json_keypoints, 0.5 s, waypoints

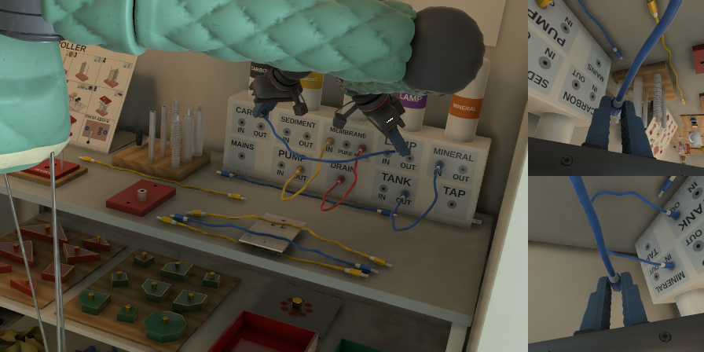R 872 -199 1074, 60 -19 -78, 34 94 4, 13. L 710 124 1073, 4 64 -76, -100 8 1, 13. Base. Camera -171 -1197 1535, 53 77 -37, 84 -53 9
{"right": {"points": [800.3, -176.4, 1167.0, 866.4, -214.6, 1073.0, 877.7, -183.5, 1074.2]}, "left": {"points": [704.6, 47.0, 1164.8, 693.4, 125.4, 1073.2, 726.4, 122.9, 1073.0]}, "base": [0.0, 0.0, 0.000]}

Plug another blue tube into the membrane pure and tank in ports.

{"right": {"points": [829.1, -167.8, 1153.1, 904.1, -169.6, 1058.9, 903.5, -149.1, 1060.2]}, "left": {"points": [742.6, 15.3, 1161.3, 765.2, 90.0, 1069.5, 783.4, 81.7, 1069.5]}, "base": [0.0, 0.3, 0.000]}
